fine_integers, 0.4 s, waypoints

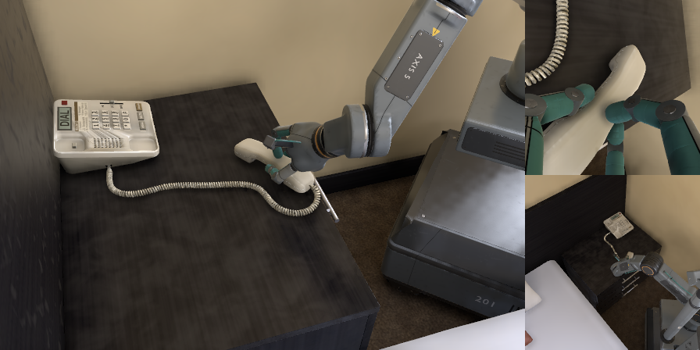R 488 431 164, 71 -23 -67, 5 -93 37, 21, tips 0 -28 146, 1 1 133, -21 16 145. Camera 163 1121 815, 34 -65 -68, -89 -46 1
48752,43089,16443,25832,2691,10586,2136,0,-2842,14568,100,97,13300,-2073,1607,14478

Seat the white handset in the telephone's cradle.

48676,43029,20738,25840,2693,10569,637,0,300,12830,-583,-344,13112,932,-1395,11776
